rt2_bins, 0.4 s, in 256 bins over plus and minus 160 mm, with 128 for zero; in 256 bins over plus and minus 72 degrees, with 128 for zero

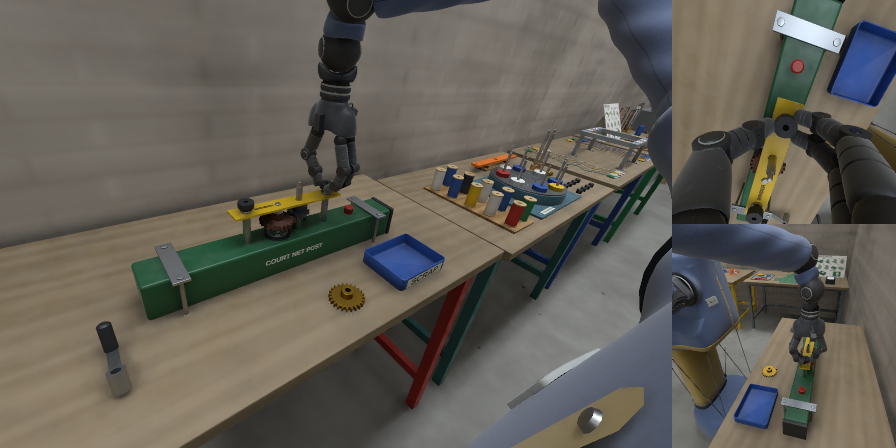R 682 -247 183, 0 0 -100, -97 -25 0, 21, tips 0 -23 176, 15 22 178, -15 20 177. Camera 152 163 472, 65 -56 -51, -60 -79 11

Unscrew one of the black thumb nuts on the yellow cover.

0 127 129 128 128 128 203 245 128 128 128 128 128 128 128 128 128
